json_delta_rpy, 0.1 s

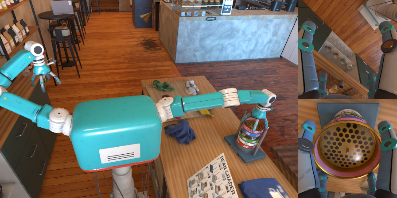R 1 -848 225, 0 1 -100, -78 62 0, 126, tips 0 -73 123, 71 0 124, 0 71 124, -71 0 124. L 332 374 462, 0 0 -100, 0 -100 0, 126, tips 0 73 123, 73 0 123, 0 -73 123, -73 0 123. Base. Camera -746 10 1073, 79 -18 -59, -21 -98 2

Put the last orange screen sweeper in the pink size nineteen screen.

{"right": {"position": {"x": 0.3, "y": 0.0, "z": 1.4}, "index": {"index_x": 1.2, "index_y": 0.0, "index_z": -0.5}}}
